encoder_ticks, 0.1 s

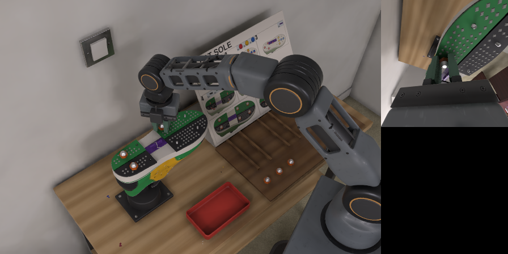R joints -4 39 74 0 66 -107, 608 35 229, 0 0 -100, -94 -34 0, 18. Torso joints 516. Camera 141 633 1118, 34 -54 -77, -85 -52 -1
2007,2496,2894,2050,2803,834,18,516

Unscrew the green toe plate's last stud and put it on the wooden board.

2006,2495,2893,2047,2805,527,0,516
